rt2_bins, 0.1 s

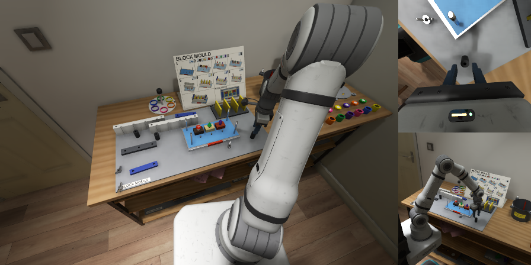R 482 -185 82, 0 1 -100, 95 -30 -1, 36. Base. Camera 0 142 678, 63 -6 -77, -10 -99 0

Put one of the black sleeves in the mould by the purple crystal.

0 128 128 127 128 128 128 172 128 128 128
